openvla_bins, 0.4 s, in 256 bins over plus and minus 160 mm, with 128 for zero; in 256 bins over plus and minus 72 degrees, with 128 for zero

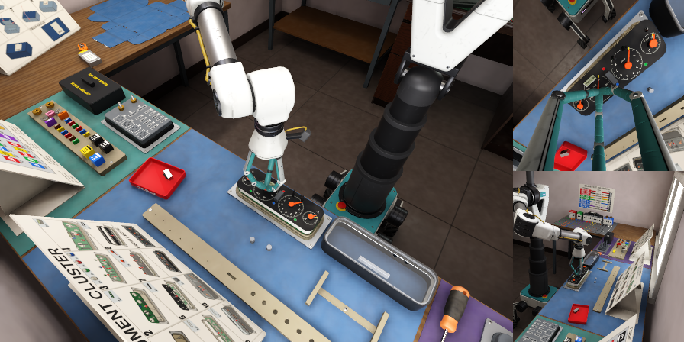R 25 36 753, 0 62 79, -35 74 -58, 0, tips 0 -5 199, 6 3 200, -4 4 200. Base. Camera 684, 0 -62 -79

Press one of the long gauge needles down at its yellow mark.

128 130 130 128 128 128 0 128 127 128 128 128 128 128 128 128 128 128 128
